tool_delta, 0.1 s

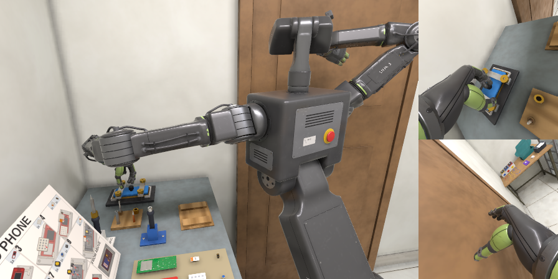R 515 -8 1128, 9 14 99, 97 20 -12, 96, tips 15 -12 123, 21 106 124, 4 106 125, -13 107 122, -28 104 102. L -354 483 910, 0 100 0, -45 0 -89, 32, tips 15 -23 125, 24 -71 126, 6 -70 125, -10 -40 66, -21 -39 60. Base. Camera 578, -1 32 95, 100 2 0

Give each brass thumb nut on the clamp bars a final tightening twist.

R500500500500500500500 L493506500500500467500t500500500i500500499m500499500r500500499l500500500 B500500500
